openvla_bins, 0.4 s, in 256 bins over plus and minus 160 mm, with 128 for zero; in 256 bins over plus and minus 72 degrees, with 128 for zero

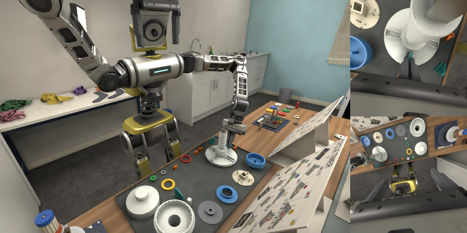R -44 -211 471, 3 90 44, -75 31 -58, 110. L 275 143 869, -20 95 24, -65 -31 69, 4. Base. Camera 578, -3 -90 -44

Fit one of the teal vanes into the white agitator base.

128 128 128 128 128 128 255 128 119 124 128 128 128 0 128 128 128
